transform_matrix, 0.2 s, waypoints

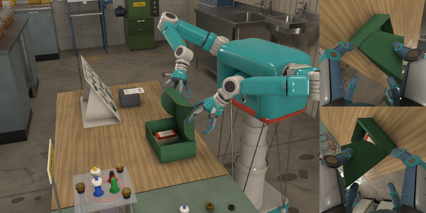R 427 -90 177, 45 42 -79, -89 31 -34, 95, tips 0 -54 123, 54 0 123, 0 54 123, -54 0 123. L 458 173 178, 37 -48 -80, 93 13 35, 95, tips 0 54 123, 54 0 123, 0 -54 123, -54 0 123. Base. Camera 1068 1129 777, -38 -82 -43, -90 43 -3
right matrix: -0.105 -0.885 0.453 0.427 -0.852 0.314 0.418 -0.090 -0.512 -0.342 -0.788 0.177; gripper: 0.095; thumb: 0.000 -0.054 0.123; index: 0.054 0.000 0.123; middle: 0.000 0.054 0.123; ring: -0.054 0.000 0.123
left matrix: 0.065 0.927 0.370 0.458 0.868 0.130 -0.479 0.173 -0.492 0.353 -0.796 0.178; gripper: 0.095; thumb: 0.000 0.054 0.123; index: 0.054 0.000 0.123; middle: 0.000 -0.054 0.123; ring: -0.054 0.000 0.123
base: 0.000 0.000 0.000

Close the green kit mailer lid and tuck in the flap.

right matrix: 0.040 -0.901 0.431 0.436 -0.839 0.204 0.504 -0.088 -0.542 -0.382 -0.749 0.172; gripper: 0.086; thumb: 0.000 -0.050 0.123; index: 0.049 0.000 0.123; middle: 0.000 0.050 0.123; ring: -0.050 0.000 0.123
left matrix: 0.223 0.921 0.321 0.468 0.824 -0.002 -0.567 0.169 -0.521 0.391 -0.759 0.173; gripper: 0.059; thumb: 0.000 0.035 0.122; index: 0.025 0.000 0.120; middle: 0.000 -0.026 0.120; ring: -0.026 0.000 0.120
